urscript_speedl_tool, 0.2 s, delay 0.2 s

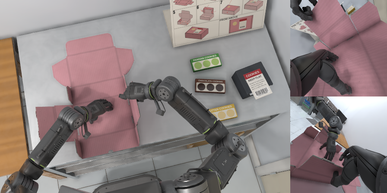R -56 1268 373, -23 97 4, -97 -24 11, 21, tips 13 16 91, 14 61 92, 5 37 62, -9 34 56, -18 33 50. L -181 1389 342, 2 100 3, -79 3 -61, 81, tips 13 10 102, 18 -89 104, 3 -90 105, -10 -90 102, -24 -88 86. Base. Camera 1402, 0 96 29, 100 0 0

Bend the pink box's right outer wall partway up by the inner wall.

speedl(in_tool([-0.056, -0.154, 0.015, 0.07, 0.01, -0.02]), a=5) # right
rq_move(205) # right
set_thumb([0.000, 0.000, 0.000]) # right
set_index([0.000, 0.000, 0.000]) # right
set_middle([0.000, 0.000, 0.000]) # right
set_ring([0.000, -0.004, -0.005]) # right
set_little([0.000, 0.000, 0.000]) # right
speedl(in_tool([0.001, -0.002, 0.000, 0.00, 0.00, 0.00]), a=5) # left
rq_move(0) # left
set_thumb([0.000, 0.000, 0.000]) # left
set_index([0.000, 0.000, 0.000]) # left
set_middle([-0.001, 0.005, -0.004]) # left
set_ring([0.000, 0.000, 0.000]) # left
set_little([0.000, 0.000, 0.000]) # left
set_base([0.000, 0.000, 0.00])
